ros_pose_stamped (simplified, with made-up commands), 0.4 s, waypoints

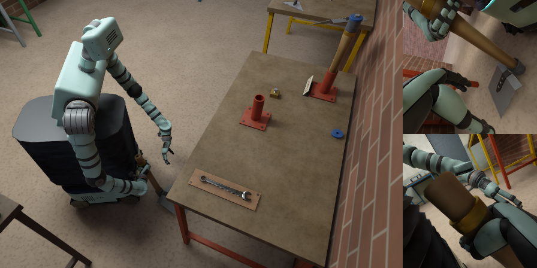R 270 -71 307, -54 79 -29, 83 56 -2, 0, tips 13 31 100, 18 48 101, 6 40 101. L 441 -11 244, 33 -27 -90, 37 92 -14, 75, tips 13 5 105, 18 -83 105, 3 -83 106. Base. Camera 605 -965 1657, 3 62 -78, 100 -8 -3
right_pose: {position: {x: 0.2700, y: -0.0711, z: 0.3074}, orientation: {x: -0.385, y: -0.706, z: -0.271, w: 0.529}}
right_gripper: {position: 0.0000}
right_thumb: {thumb_x: 0.0130, thumb_y: 0.0314, thumb_z: 0.1005}
right_index: {index_x: 0.0179, index_y: 0.0479, index_z: 0.1008}
right_middle: {middle_x: 0.0056, middle_y: 0.0400, middle_z: 0.1014}
left_pose: {position: {x: 0.4415, y: -0.0113, z: 0.2439}, orientation: {x: 0.169, y: 0.961, z: -0.105, w: 0.192}}
left_gripper: {position: 0.0750}
left_thumb: {thumb_x: 0.0131, thumb_y: 0.0046, thumb_z: 0.1046}
left_index: {index_x: 0.0180, index_y: -0.0829, index_z: 0.1053}
left_middle: {middle_x: 0.0029, middle_y: -0.0831, middle_z: 0.1055}
base: {forward: 0.0000, left: 0.0000, turn_left: 0.000}

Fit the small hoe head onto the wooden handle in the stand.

right_pose: {position: {x: 0.2985, y: -0.0868, z: 0.3382}, orientation: {x: -0.397, y: -0.664, z: -0.291, w: 0.562}}
right_thumb: {thumb_x: 0.0171, thumb_y: 0.0595, thumb_z: 0.0864}
right_index: {index_x: 0.0173, index_y: 0.0404, index_z: 0.0984}
right_middle: {middle_x: 0.0045, middle_y: 0.0338, middle_z: 0.0983}
left_pose: {position: {x: 0.4413, y: -0.0113, z: 0.2440}, orientation: {x: 0.169, y: 0.961, z: -0.105, w: 0.192}}
left_middle: {middle_x: 0.0030, middle_y: -0.0833, middle_z: 0.1055}
base: {forward: -0.0001, left: -0.0002, turn_left: 0.000}
